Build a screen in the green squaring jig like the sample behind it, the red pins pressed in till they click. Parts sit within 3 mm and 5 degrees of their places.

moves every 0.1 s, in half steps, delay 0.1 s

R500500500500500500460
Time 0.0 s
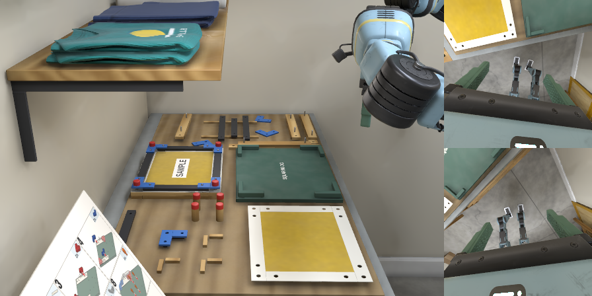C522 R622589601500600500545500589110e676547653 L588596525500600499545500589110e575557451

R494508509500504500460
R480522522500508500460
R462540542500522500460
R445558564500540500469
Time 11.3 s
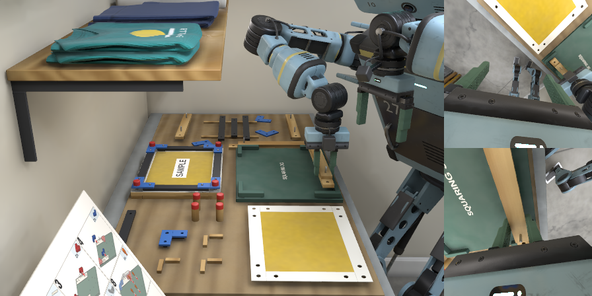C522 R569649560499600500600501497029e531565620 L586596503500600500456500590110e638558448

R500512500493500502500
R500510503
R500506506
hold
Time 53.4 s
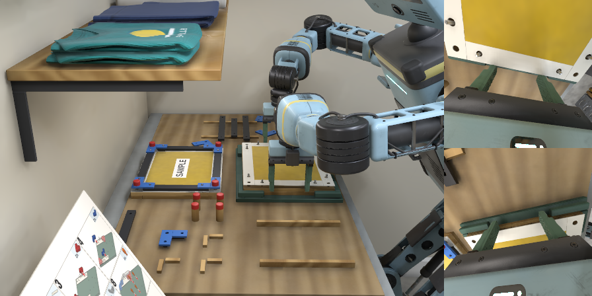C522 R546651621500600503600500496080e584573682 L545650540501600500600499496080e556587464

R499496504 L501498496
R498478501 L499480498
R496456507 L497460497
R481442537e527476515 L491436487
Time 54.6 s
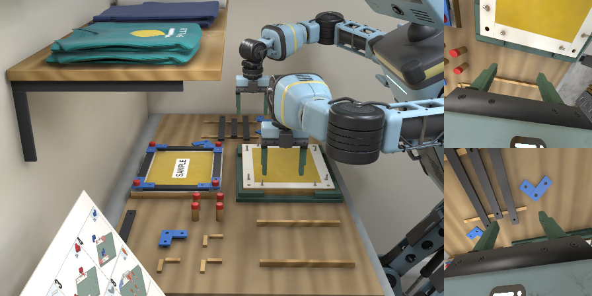C522 R526639658501600500600499496080e594572690 L539635532500600500600500496080e559578458

R491524510
R498514500
hold
R500500500
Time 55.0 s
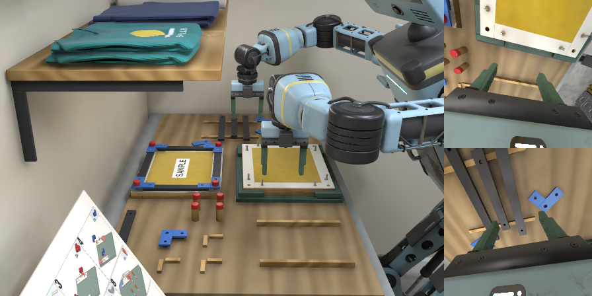C522 R523644663501600501600499496080e593574689 L539635532500600500600500496080e559578458

hold
R500502500500500500460
R500510500500500500460
R500520500500500500462
R498534500
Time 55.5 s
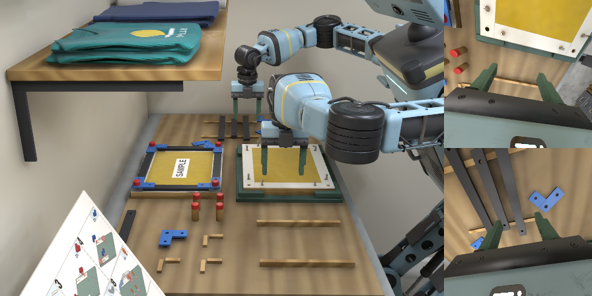C522 R523645663501600501600499496058e593574689 L539635532500600500600500496080e559578458

R498544500
R500538500
R500526500
R500520500
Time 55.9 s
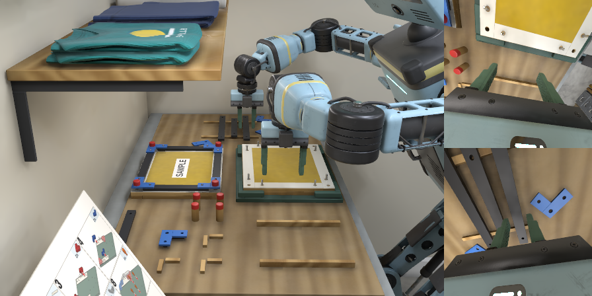C522 R523653663501600501600499496034e591578689 L539635532500600500600500496080e559578458

R500516500
R500508500
hold
R500500500
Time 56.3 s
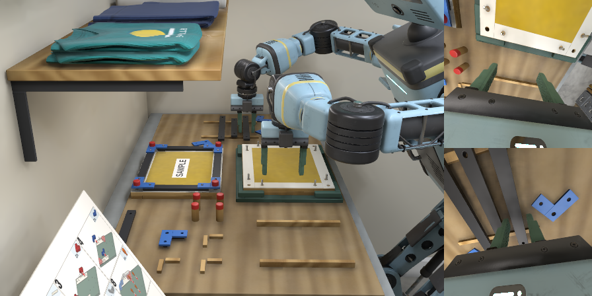C522 R523656663501600501600499496034e591579688 L539635532500600500600500496080e559578458

hold
R500500500500500500466
hold
hold
hold
